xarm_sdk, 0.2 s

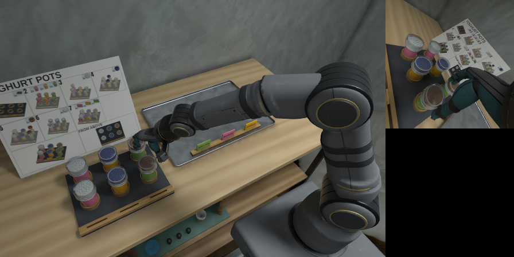R 453 310 139, 1 3 -100, 86 51 3, 72, tips 13 -3 105, 18 81 105, 4 82 105. Base. Camera 6 435 738, 58 -36 -73, -48 -88 5
arm.set_servo_cartesian([453.3, 309.6, 139.4, 178.3, -1.3, 120.9])
arm.set_gripper_position(756)
arm.move_thumb(12.8, -3.2, 104.9)
arm.move_index(17.5, 80.6, 105.5)
arm.move_middle(3.7, 81.6, 105.0)
base.move(0.0, 0.0, 0.0)

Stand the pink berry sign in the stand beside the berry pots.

arm.set_servo_cartesian([456.3, 259.9, 146.9, 178.3, -1.2, 116.4])
arm.set_gripper_position(546)
arm.move_thumb(12.8, 6.8, 104.9)
arm.move_index(17.5, 69.6, 105.5)
arm.move_middle(3.7, 69.6, 105.0)
base.move(0.1, -0.1, 0.0)
